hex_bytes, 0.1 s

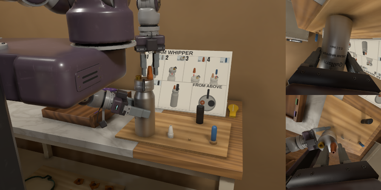R 19 197 801, 0 100 0, 98 0 20, 31. L -3 340 806, 93 34 15, -17 0 99, 76. Base. Camera 447, -1 33 94, 100 2 0

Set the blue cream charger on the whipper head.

74F82280C8018016BEAC88008008008008008004D6800800800
